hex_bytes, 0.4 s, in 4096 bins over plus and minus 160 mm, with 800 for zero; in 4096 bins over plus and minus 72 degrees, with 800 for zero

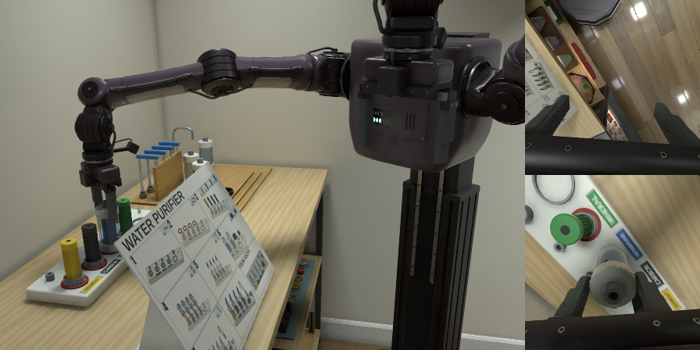R -388 452 1093, 1 100 0, 69 0 -73, 60. L 193 185 670, 0 100 0, 68 0 -74, 110. Base. Camera 1363, -1 32 95, 100 2 0

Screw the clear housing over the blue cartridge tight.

8078008088047FB8089E2800800800800800800000800800800
